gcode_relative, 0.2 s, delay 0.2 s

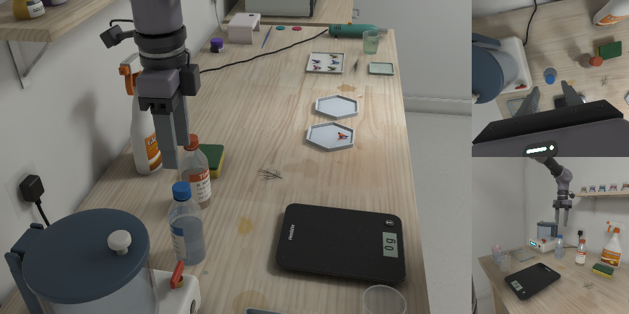R 658 66 235, 0 0 -100, 6 -100 0, 52. Camera 415 624 626, 21 -80 -57, -97 -23 -4

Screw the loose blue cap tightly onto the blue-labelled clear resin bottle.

M2
